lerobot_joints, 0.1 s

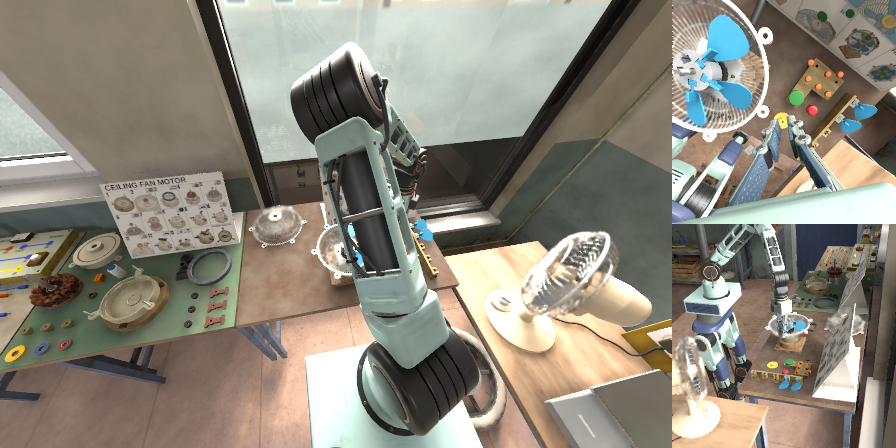R joints -20 43 -52 111 43 48 74, 453 -163 187, -2 -3 -100, 78 -63 0, 14. Torso joints 455. Base. Camera -4 121 789, 65 -12 -75, -18 -98 0
{"j1.pos": -20.2, "j2.pos": 43.0, "j3.pos": -51.8, "j4.pos": 111.3, "j5.pos": 43.0, "j6.pos": 48.1, "j7.pos": 74.2, "grip.pos": 10, "t1.pos": 455.4, "forward.pos": 0.0, "left.pos": 0.0, "turn_left.pos": 0.0}

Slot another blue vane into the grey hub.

{"j1.pos": -7.7, "j2.pos": 47.3, "j3.pos": -44.8, "j4.pos": 104.0, "j5.pos": 43.2, "j6.pos": 46.9, "j7.pos": 58.0, "grip.pos": 10, "t1.pos": 455.4, "forward.pos": -0.2, "left.pos": 0.2, "turn_left.pos": 0.0}
